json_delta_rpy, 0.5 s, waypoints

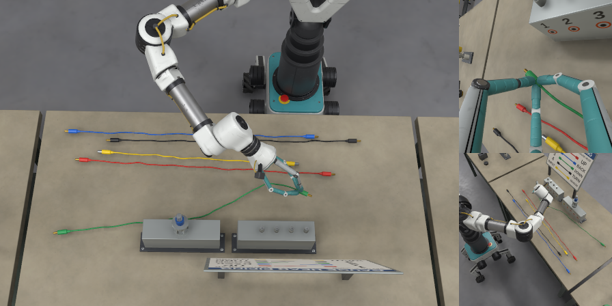R 686 -74 84, 32 69 -65, -28 -58 -76, 3, tips 0 -7 198, 7 5 199, -6 5 199. Base. Camera 1345 -297 1703, -43 1 -90, -2 100 2

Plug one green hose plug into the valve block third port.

{"arm": {"position": {"x": -12.4, "y": -38.8, "z": 1.8}, "rotation": {"roll": -0.1, "pitch": 0.2, "yaw": -32.1}, "grip": 0.06, "thumb": {"thumb_x": 0.0, "thumb_y": 13.4, "thumb_z": -4.9}, "index": {"index_x": -18.5, "index_y": -11.3, "index_z": -8.7}, "middle": {"middle_x": 18.4, "middle_y": -11.8, "middle_z": -8.8}}, "base": {"forward": 0.0, "left": -0.1, "turn_left": 0.0}}
